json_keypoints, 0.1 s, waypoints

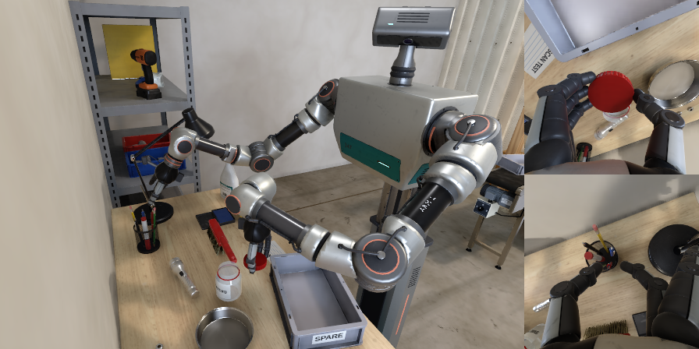R 741 -371 186, 53 -6 -85, -24 -97 -8, 25, tips 0 -22 145, 23 101 131, 0 20 147, -23 102 129. L 509 22 138, 1 0 -100, 64 77 0, 61, tips 0 39 145, 23 -31 146, 0 -40 147, -23 -34 147. Base. Camera 811 666 757, -39 -81 -43, -90 43 3
{"right": {"points": [677.6, -364.0, 287.7, 746.4, -349.3, 188.0, 735.6, -392.6, 184.2], "thumb": [0.0, -22.4, 145.1], "index": [23.0, 100.8, 130.9], "middle": [0.0, 20.1, 146.7], "ring": [-23.0, 102.3, 129.5]}, "left": {"points": [507.8, 22.1, 258.4, 534.8, 52.7, 138.5, 483.4, -9.5, 138.2], "thumb": [0.0, 38.7, 144.6], "index": [23.0, -31.0, 146.1], "middle": [0.0, -39.7, 146.7], "ring": [-23.0, -33.7, 146.6]}, "base": [0.0, 0.0, 0.000]}

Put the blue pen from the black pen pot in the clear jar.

{"right": {"points": [693.5, -366.9, 273.7, 762.3, -353.0, 173.8, 751.0, -396.8, 170.2], "thumb": [0.0, -22.3, 145.2], "index": [23.0, 102.7, 129.1], "middle": [0.0, 20.0, 146.4], "ring": [-23.0, 102.1, 129.8]}, "left": {"points": [461.5, 45.3, 252.4, 493.6, 52.3, 132.4, 429.1, 37.0, 132.5], "thumb": [0.0, 14.8, 139.5], "index": [23.0, -23.7, 145.1], "middle": [0.0, -23.4, 145.0], "ring": [-23.0, -21.9, 144.5]}, "base": [0.0, 0.4, 0.000]}
